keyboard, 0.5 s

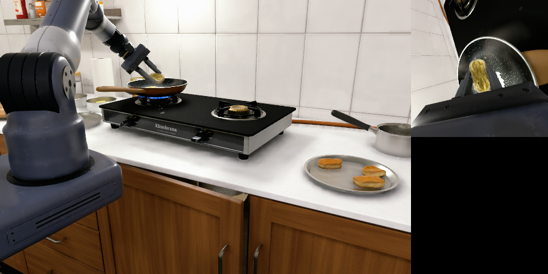R -200 179 1253, 70 71 10, -51 59 -63, 35. Base. Camera 1242, 0 33 95, 100 1 0

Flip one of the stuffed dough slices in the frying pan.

> d5 r5 i41 e39 l3 x1
